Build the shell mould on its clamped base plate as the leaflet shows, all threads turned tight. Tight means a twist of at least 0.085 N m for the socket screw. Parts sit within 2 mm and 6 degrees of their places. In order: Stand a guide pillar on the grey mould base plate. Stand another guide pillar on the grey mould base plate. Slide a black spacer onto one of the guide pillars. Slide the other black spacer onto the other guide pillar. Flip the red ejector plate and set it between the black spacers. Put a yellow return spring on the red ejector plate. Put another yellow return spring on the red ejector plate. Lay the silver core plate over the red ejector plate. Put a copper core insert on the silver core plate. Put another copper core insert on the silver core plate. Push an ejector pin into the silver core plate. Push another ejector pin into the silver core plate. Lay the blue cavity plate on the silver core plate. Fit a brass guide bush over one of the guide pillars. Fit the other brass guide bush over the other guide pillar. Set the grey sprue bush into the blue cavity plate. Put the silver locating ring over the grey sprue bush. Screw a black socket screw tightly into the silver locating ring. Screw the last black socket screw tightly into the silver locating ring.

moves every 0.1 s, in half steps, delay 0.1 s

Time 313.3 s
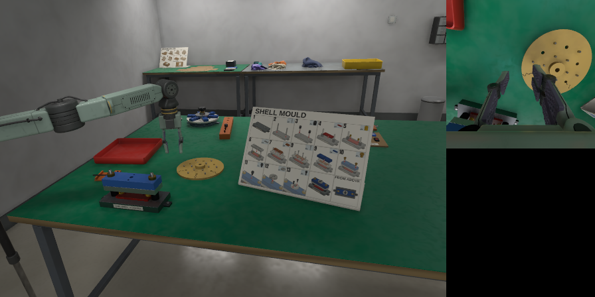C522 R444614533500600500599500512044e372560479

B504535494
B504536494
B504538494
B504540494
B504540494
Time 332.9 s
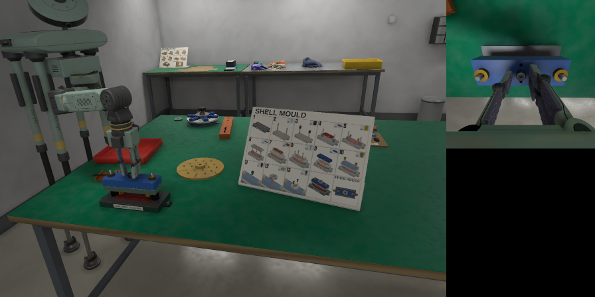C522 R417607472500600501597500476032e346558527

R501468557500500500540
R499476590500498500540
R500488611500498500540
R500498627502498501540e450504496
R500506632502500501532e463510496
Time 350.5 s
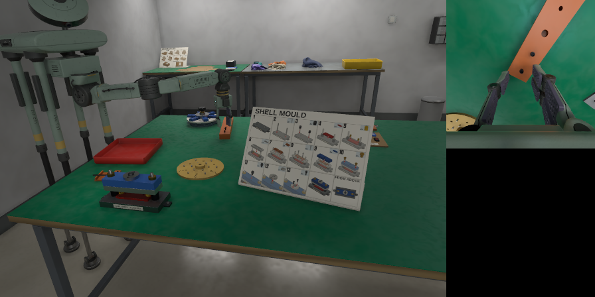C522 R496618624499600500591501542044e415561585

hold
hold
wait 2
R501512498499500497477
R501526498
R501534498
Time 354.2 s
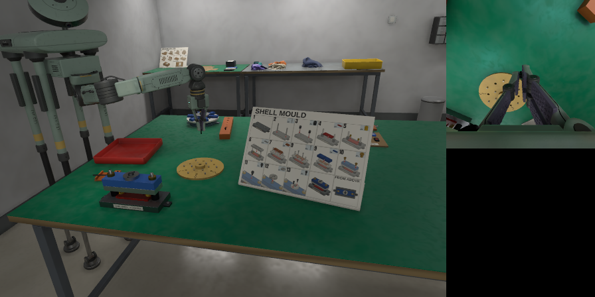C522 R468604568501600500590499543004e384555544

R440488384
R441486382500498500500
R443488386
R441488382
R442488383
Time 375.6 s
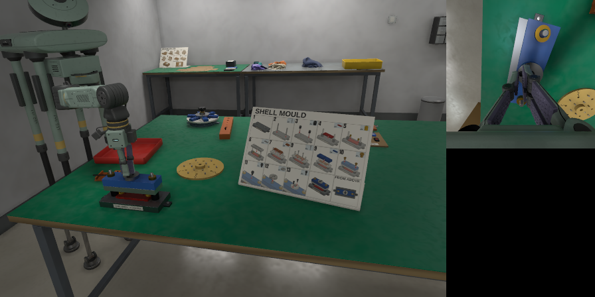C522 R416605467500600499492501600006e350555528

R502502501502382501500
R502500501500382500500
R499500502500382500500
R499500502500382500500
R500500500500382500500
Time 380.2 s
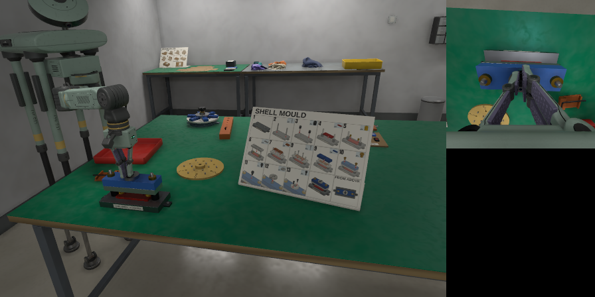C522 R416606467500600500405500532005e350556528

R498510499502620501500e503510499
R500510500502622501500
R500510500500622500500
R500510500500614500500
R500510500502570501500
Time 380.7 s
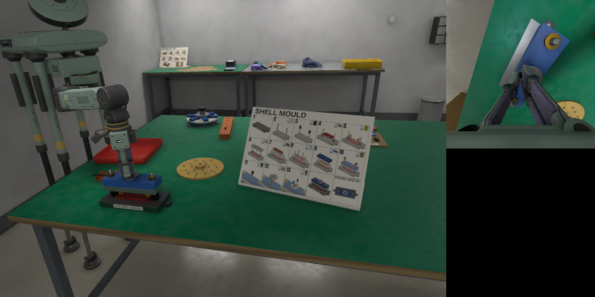C522 R416606467500600499487501599005e350557528

R500510500502528501500
hold
hold
R500500500
R500494500500494500500
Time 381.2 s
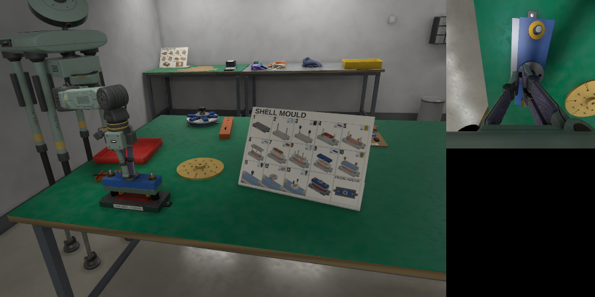C522 R416606467500600500517500599005e350557528

R500492500500452500500
R502494501500408500500
R502500501500386500500
R500502500500382500500
R500500500500382500500
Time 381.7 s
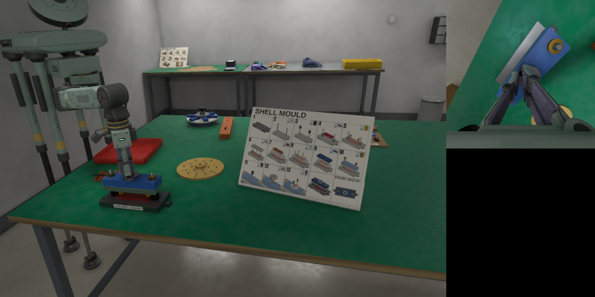C522 R416605467500600500451500587006e350556528

R502498501500384500500
R502500501500382500500
R500500500500382500500
R499500502500380500500
R499500502500382500500
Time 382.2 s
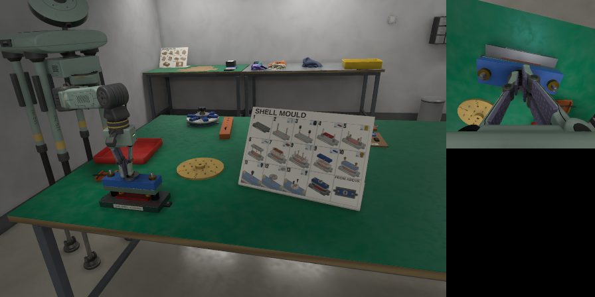C522 R416605467500600500400500495006e350556528

R499500502499380502500
R500500500499384502500
R500500500500382500500
R500500500502380501500
R499502502502382501500
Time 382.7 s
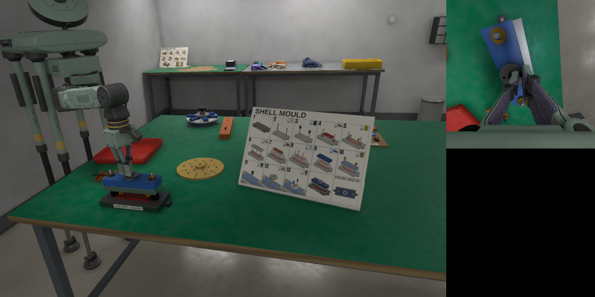C522 R416605467500600500461500408006e350556528

R499502502500384500500
R498500499500380500500
R498498499500382500500
R500500500500382500500
R498500499500384500500
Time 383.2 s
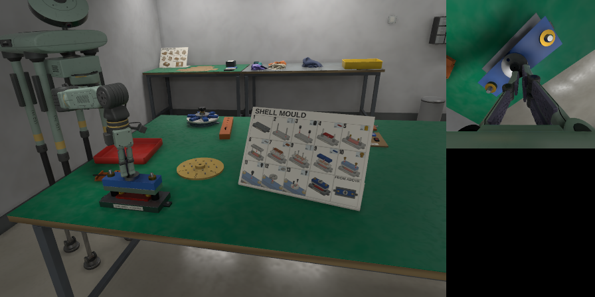C522 R416605467500600500565500424006e350557528

R499500497502382501500
R501500498502382501500
R500502500500380500500
R498502499500388500500
R499508497500430500500
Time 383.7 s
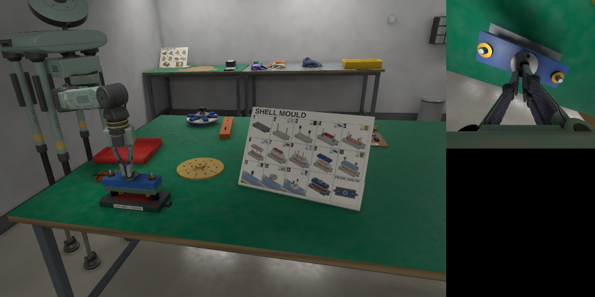C522 R416605467500600500597500524006e350557528

R502514501
R500512500
hold
hold
R502508501500550500500
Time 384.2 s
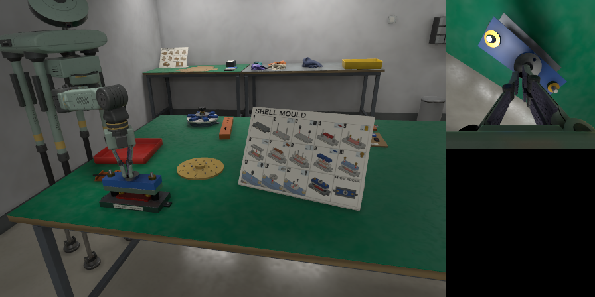C522 R416606467500600500591500542005e350557528

R501508503500598500500
R501508503500618500500
R502508501500618500500
R502508501500620500500
R502508501501622498500
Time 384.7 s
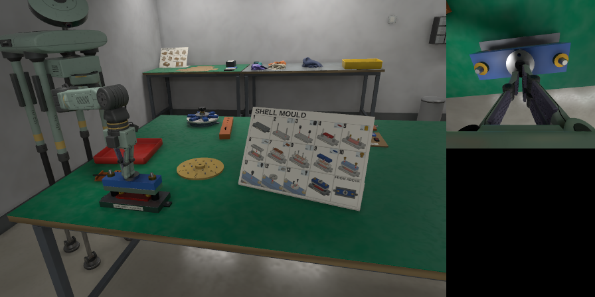C522 R416606467500600499590500456005e349557528

R502508501501622498500
R502508501500618500500e501512498
R502508501500622500500e501508498
R502510501500620500500e500504500
R503510499500622500500
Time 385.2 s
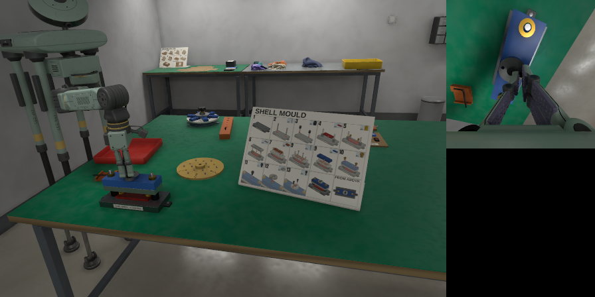C522 R416606467500600499499499400005e349558527

R503508499500620500500
R503508499500620500500
R501508498500622500500
R501508498500622500500
R501508498500620500500
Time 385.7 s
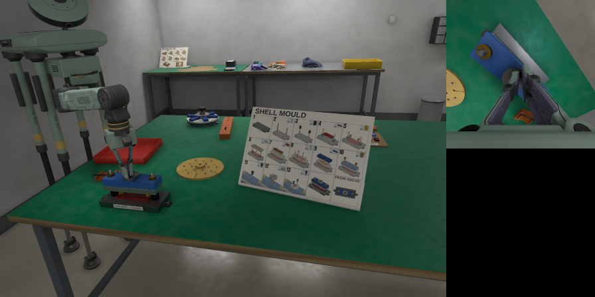C522 R416606467500600500410500456005e350557528

R501508498500620500500
R501508498500618500500
R501508498500620500500
R498508499500622500500
R498508499500620500500
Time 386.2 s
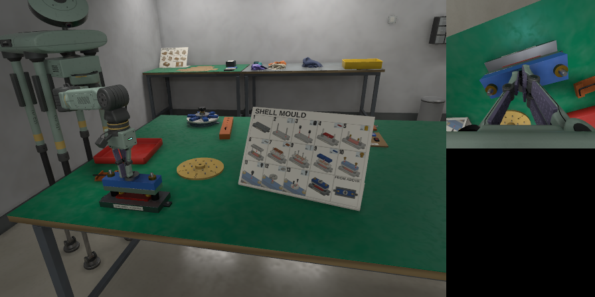C522 R416606467500600500421500561005e351557528

R498508499500620500500
R500510500500622500500
R500510500500612500500
R500510500502572501500
R500508500502528501500
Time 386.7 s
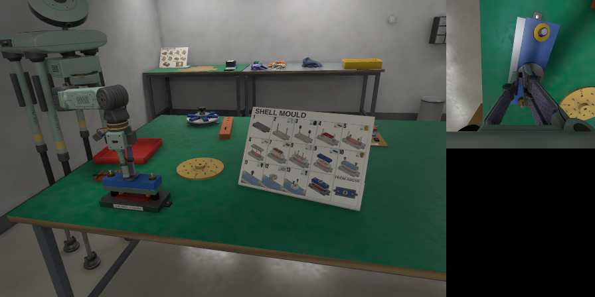C522 R416606467500600499512501599006e350556528

hold
hold
R500500500
R500494500500498500509
R500492500500480500500
R500494500500460500500
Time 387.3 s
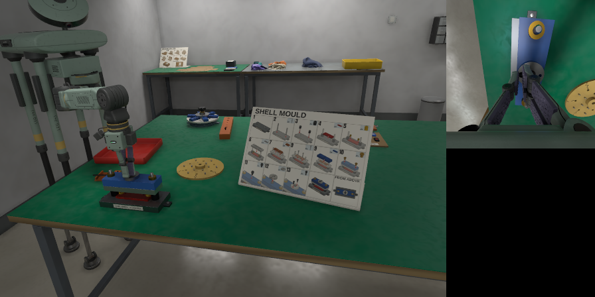C522 R416606467500600500517500599007e350556528

R503498499500432500500
R503500499500410500500
R501500498500400500500
R501500498500396500500
R501500498500396500500
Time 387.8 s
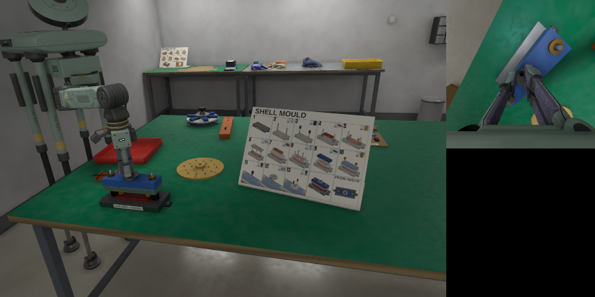C522 R416605466500600500452500588015e351556528

R503500499500396500500
R503500499500398500500
R501500498500396500500
R502500496500398500500
R502500496500402500500
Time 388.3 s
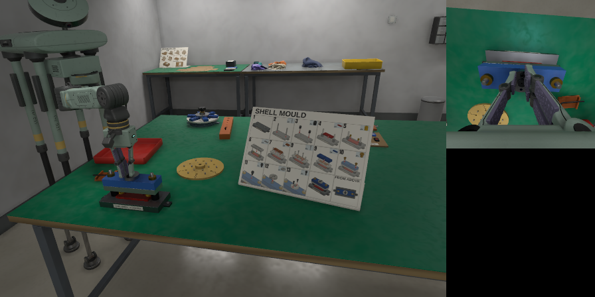C522 R417605466500600500400500509015e352556528

R501500498499418502500
R500500500499442502500
R500506500500470500500
R500512500
R500512500500498500500
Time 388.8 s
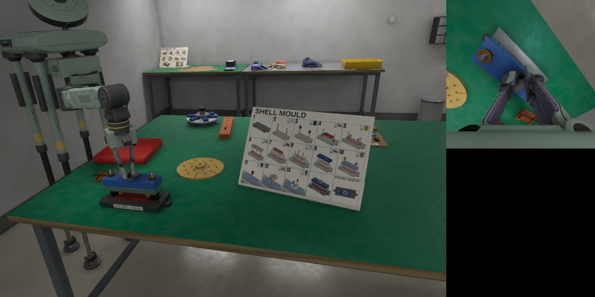C522 R417606466499600500415499448015e353556529

R500506500
hold
hold
R500500500500500500485
hold
hold
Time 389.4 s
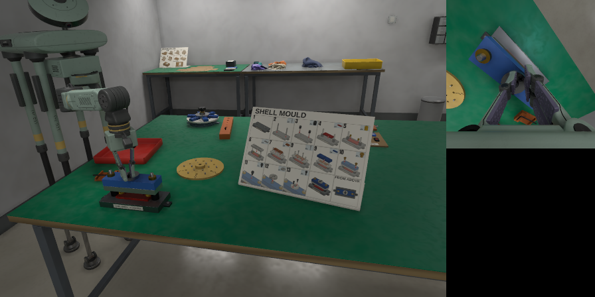C522 R417607466499600500415499447013e353557528

hold
hold
hold
R500500500500506500500
R500500500500518500500
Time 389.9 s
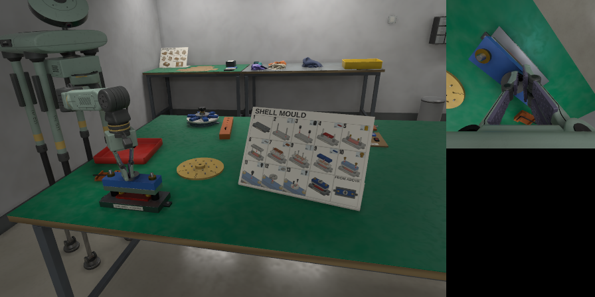C522 R417607466499600500415499447008e353557528

R498500499500526500500
R498500499500528500500
R498500499500524500500
R500500500500518500500
R500500500500512500500
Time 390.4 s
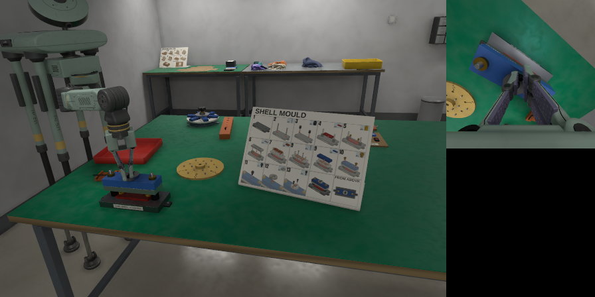C522 R417607465499600500406499466008e353557528

R500500500500510500500
R500500500500498500500
hold
hold
hold
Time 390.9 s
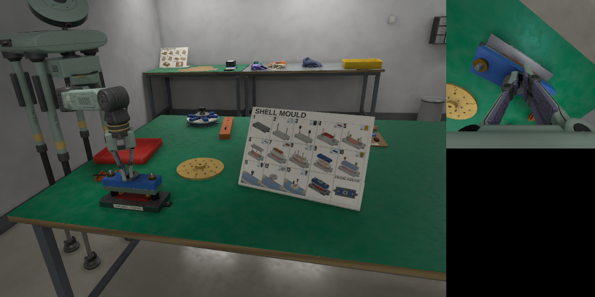C522 R416607465499600500405499468008e353557528

hold
R500500500500500500510
R500500500500500500506
hold
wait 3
R502494501
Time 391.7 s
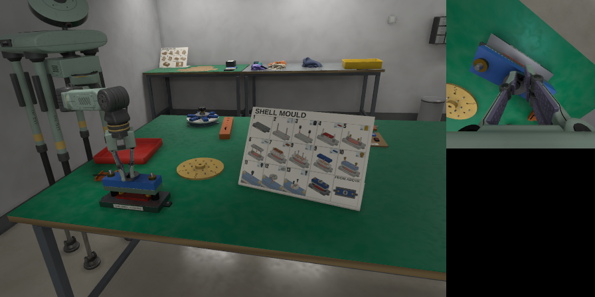C522 R416607465499600500405499468014e353557528

R502478505500498500500
R509468521500494500530
R524466552500490500500
R539478584500482500500
R550492606500476500500
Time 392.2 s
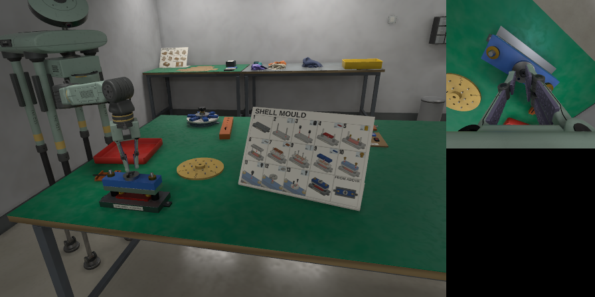C522 R420601473499600500407499463021e351554528

R557502619500470500500
R556508621502468501500
R556512623503464499500
R557514622503462499500
R557514622503458499500
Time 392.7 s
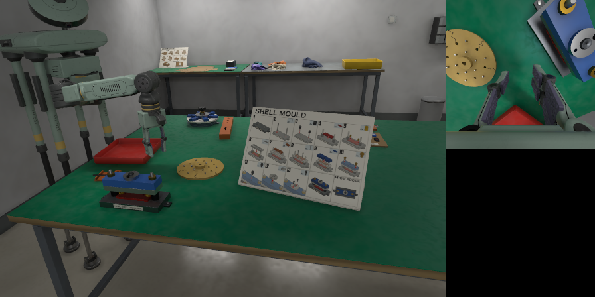C522 R435602505500600499422499437044e348553528

R558514620502456501500
R557514622502454501500
R556516621503454499500
R556516621503454499500
R555514618500454500500e565512526
